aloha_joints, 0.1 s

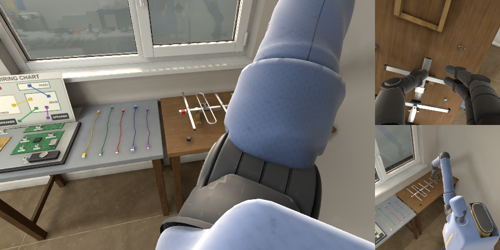R joints 2 129 -83 89 -15 43 -57, 101 -1046 122, -6 5 -100, -78 62 8, 37, tips 0 -33 178, 15 27 178, -15 26 178. Torso joints 588. Base. Head -63 40. Camera 90 -86 653, 35 -68 -65, -89 -45 0
[0.036, 2.257, -1.448, 1.556, -0.254, 0.743, -0.992, 0.25, 0.000, -0.033, 0.178, 0.015, 0.027, 0.178, -0.015, 0.026, 0.178, 0.588, 0.000, 0.000, 0.000, -1.099, 0.694]

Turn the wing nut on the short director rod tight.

[0.048, 2.279, -1.449, 1.610, -0.259, 0.712, -0.970, 0.21, 0.000, -0.027, 0.177, 0.015, 0.027, 0.178, -0.015, 0.027, 0.178, 0.588, 0.000, 0.000, 0.000, -1.099, 0.694]
